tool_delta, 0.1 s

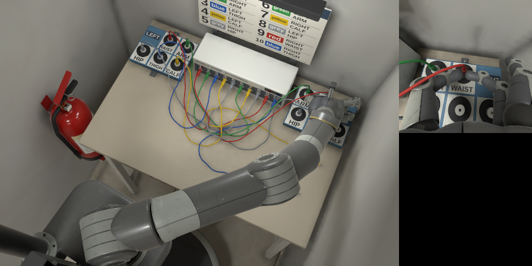R 412 1413 666, 30 71 64, 93 -6 -37, 3, tips 0 -17 160, 30 95 176, 0 10 161, -30 96 176. Base. Camera 1470, -3 93 36, 100 3 0

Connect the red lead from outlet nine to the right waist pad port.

R501500500500500500506t500496500i500500500m500504500r500500500 B500500500
